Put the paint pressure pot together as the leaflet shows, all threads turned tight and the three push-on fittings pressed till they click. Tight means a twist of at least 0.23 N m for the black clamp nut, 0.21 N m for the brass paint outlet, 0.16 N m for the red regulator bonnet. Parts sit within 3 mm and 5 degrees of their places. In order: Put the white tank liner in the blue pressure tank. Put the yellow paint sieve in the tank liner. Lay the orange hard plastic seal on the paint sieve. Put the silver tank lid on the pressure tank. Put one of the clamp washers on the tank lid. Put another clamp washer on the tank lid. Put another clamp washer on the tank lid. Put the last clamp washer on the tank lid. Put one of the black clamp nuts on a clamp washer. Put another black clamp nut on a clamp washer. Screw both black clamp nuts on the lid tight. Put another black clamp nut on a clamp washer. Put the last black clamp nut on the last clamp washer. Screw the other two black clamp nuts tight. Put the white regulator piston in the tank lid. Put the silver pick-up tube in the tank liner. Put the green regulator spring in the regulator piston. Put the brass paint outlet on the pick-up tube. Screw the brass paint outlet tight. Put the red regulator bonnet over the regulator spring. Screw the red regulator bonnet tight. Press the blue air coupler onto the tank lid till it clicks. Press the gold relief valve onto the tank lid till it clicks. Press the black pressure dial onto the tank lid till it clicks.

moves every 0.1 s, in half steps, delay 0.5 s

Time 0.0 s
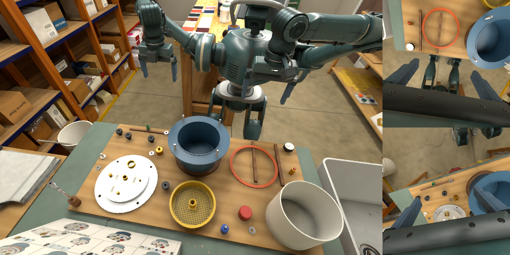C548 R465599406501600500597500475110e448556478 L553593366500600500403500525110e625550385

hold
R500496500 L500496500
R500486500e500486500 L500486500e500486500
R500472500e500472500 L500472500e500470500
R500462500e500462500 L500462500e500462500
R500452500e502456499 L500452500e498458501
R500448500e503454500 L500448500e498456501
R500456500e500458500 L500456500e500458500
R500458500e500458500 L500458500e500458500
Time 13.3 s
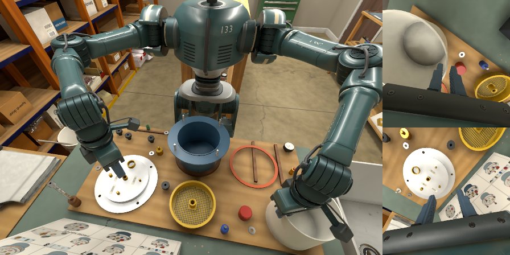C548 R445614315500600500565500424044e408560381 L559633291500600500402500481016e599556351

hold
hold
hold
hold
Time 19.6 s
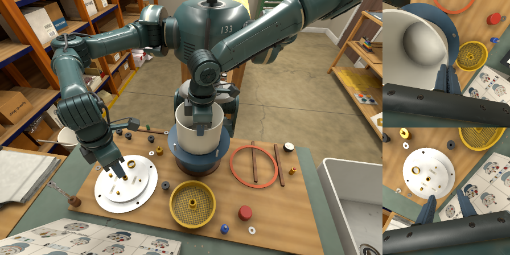C548 R445614315500600500565500424044e408560381 L503606341499600502501502400003e569521361

L501548502
L501542502e492526486
L501530502e499526486
L500520500e505522489
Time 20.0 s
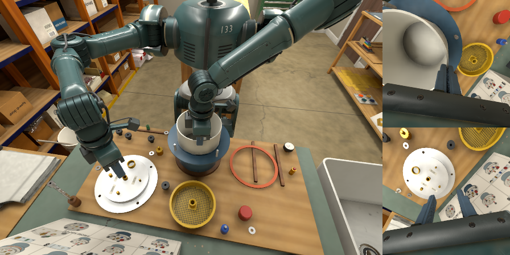C548 R445614315500600500565500424044e408560381 L503617341499600501501501400003e566524358

L500510500e503514493
L498506501e502508496
L500500500500500500500e502502499
Le502502499
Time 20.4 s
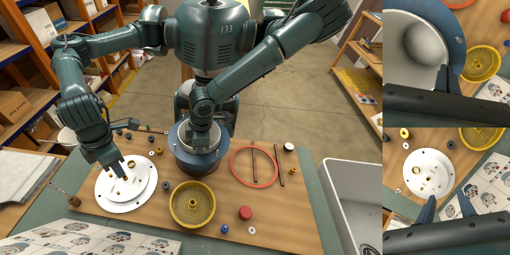C548 R445614315500600500565500424044e408560381 L503630341500600501501501400003e563530355

L501498502
hold
L498500501500500500512
L500500500
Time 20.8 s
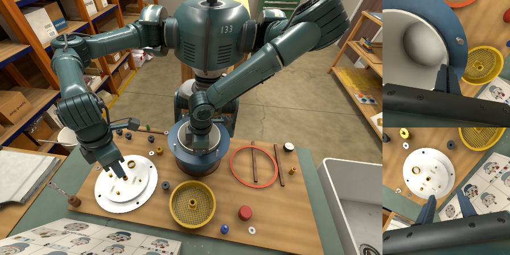C548 R445614315500600500565500424044e408560381 L503632341500600502501502400003e563533353

hold
hold
hold
hold
L500498500500500500517
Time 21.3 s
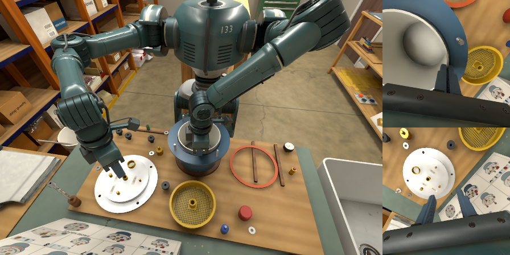C548 R445614315500600500565500424044e408560381 L503632341500600501501501400004e563533353

L500488500
R502502499 L502474499500498500500
R513508498 L510452497500494500500
R529520496 L524436495502492499500
R551538493 L546444489502490499500
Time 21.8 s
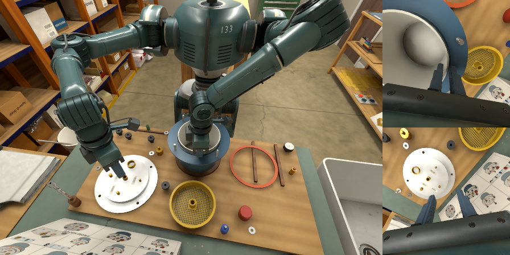C548 R445614315500600500565500424044e408560381 L503632341500600501501501400015e563534353

R569552490 L569468483502486499500
R582558488 L586500480504486499500e583514499
R587562487 L594526477504488499500e599548488
R587564487 L596540476502490499500e602564491
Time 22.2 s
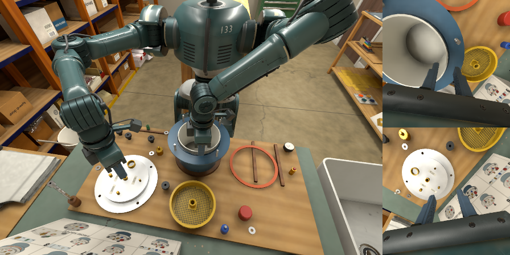C548 R447616315500600500565500424044e409560381 L504624341500600501504501400032e566530354

R587564487498500501500 L594544477500490497500e593564499
R586562490 L594544479500490497500e587562509
R585560488 L592544478500490497500e583560516
R583562489 L594546477502490499500e578562523
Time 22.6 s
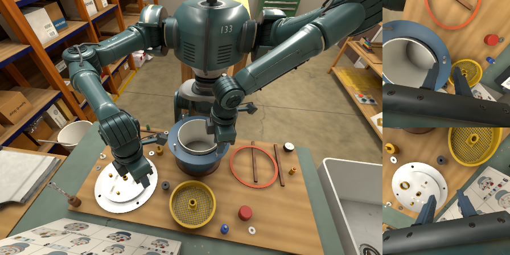C548 R463627313500600501565500424044e417565375 L520620337500600503513503401032e581528356

R576556490 L592550478502490499500e569556527
R557542491 L585558481500490497500e552548524
R538526495 L574568486500490497500e542552521
R516512498 L553578491500488497500e520552508
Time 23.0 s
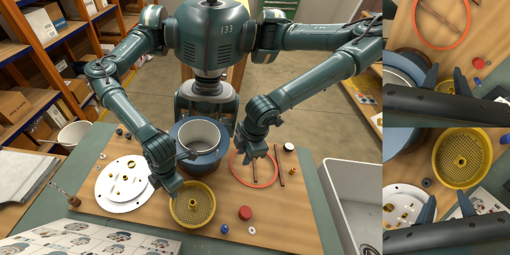C548 R482641310500600500565500424044e432572368 L542629332501600504521504402032e602542356

L532582497502490499500
L514566499500494500500
R499500498 L504542502499496498500
L501520502
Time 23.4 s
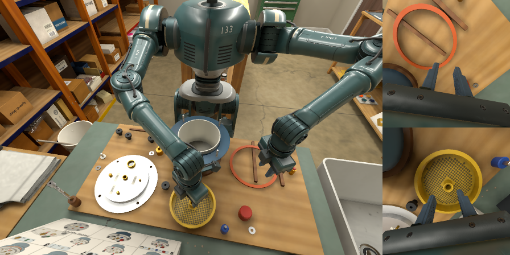C548 R497652308500600500565500424044e448580365 L561641328502600505529504404032e617554362

hold
L497500500
hold
hold
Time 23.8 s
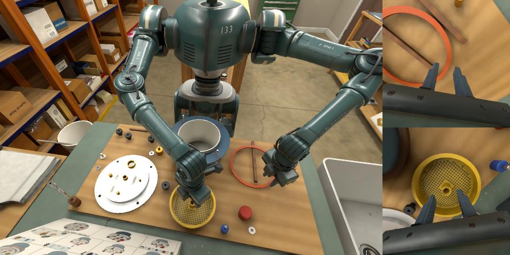C548 R498653308500600500565500424044e450581365 L567657327502600506535505406032e619564362

L500500500
R500502500500500500492 L502504499501500502492
R500508500 L500510497
R501518502 L499520496
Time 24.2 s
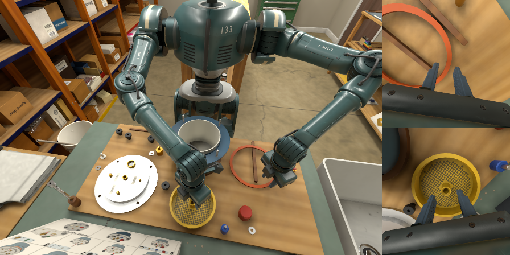C548 R498653308500600500565500424044e451581365 L567659327503600506535504407032e619565362

R500526500 L499528496
R500528500502502499500 L502528496
R500528500 L502522499
R500526500500500500500 L500512500501500502483
R500526500
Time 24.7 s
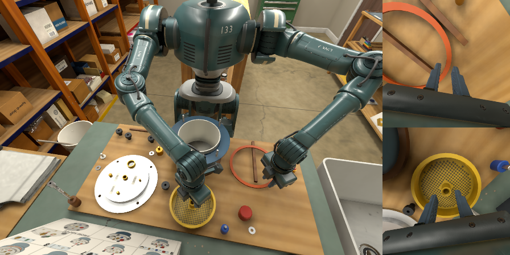C548 R498654308500600500565500424036e451581365 L567660327502600506535505407024e619566362

R500522500
R500514500
R500508500
L500500500500500500496
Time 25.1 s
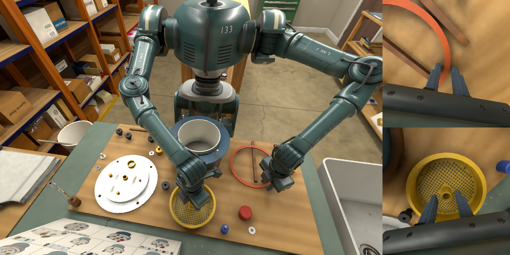C548 R498660308500600501565500424036e453585365 L568666326502600506535505407024e617569360

hold
R500500500500500500482
hold
hold
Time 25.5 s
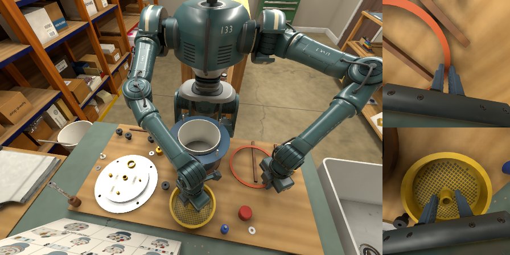C548 R498664308500600500565500424036e454587366 L568666326501600507535506407010e617569360

hold
hold
R500500500500500500494
hold
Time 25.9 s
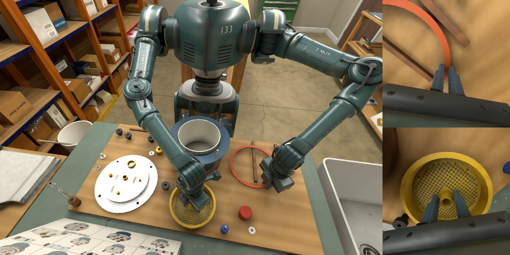C548 R498665308500600500565500424027e455587366 L568666326501600507535506407010e617569360

hold
R500490500
R499478498
R499458496
R499438496
R498420494
R498408494
R499402496
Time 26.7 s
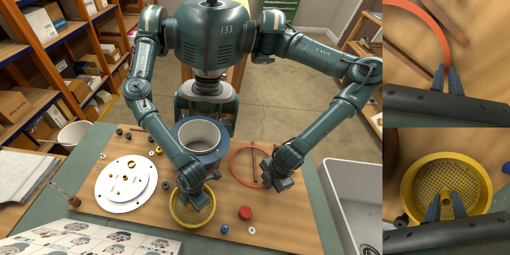C548 R498663308500600500565500424023e454587366 L568666326501600507535506407010e617569360

R501402502
R502410516
R502418530
R506434553500500497500
